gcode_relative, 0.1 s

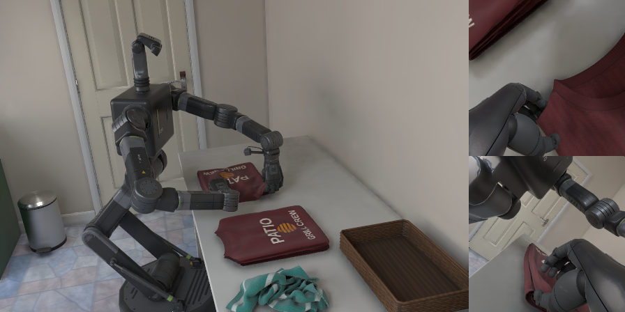R 311 -149 846, -29 60 -75, -32 67 67, 28, tips 15 25 124, 21 68 125, 4 68 125, -13 68 121, -28 71 109. L 511 -42 845, -29 60 -74, -32 67 67, 28, tips 15 -25 124, 21 -69 125, 4 -68 125, -12 -69 122, -27 -71 109. Base. Camera 720 -1705 1667, -18 91 -38, 98 17 -7

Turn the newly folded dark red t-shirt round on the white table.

T1 G91 G1 X1.9 Y-4.4 Z0.9 A-0.2 B-0.2 C-0.1 S27.9
T2 G91 G1 X1.9 Y-4.6 Z1.3 A-0.8 B-0.5 C0.0 S28.2
